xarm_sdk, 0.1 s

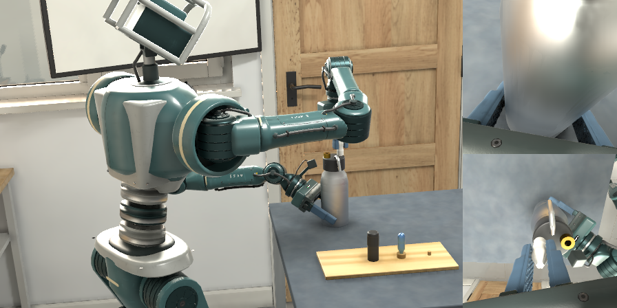R 525 -127 231, 0 -1 -100, -94 33 0, 17. L 510 -122 27, 38 -79 -49, -90 -44 0, 74. Base. Camera -828 -1469 822, 56 77 -30, 79 -61 -6
right.set_servo_cartesian([524.7, -127.4, 230.8, 180.0, -0.4, -109.2])
right.set_gripper_position(134)
left.set_servo_cartesian([510.3, -122.0, 27.2, -179.7, -60.8, -64.4])
left.set_gripper_position(572)
base.move(0.0, 0.0, 0.0)

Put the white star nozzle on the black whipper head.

right.set_servo_cartesian([525.1, -126.5, 229.8, 180.0, -0.4, -108.7])
right.set_gripper_position(252)
left.set_servo_cartesian([510.3, -121.9, 27.3, -180.0, -60.5, -64.2])
left.set_gripper_position(498)
base.move(-0.1, 0.2, 0.0)
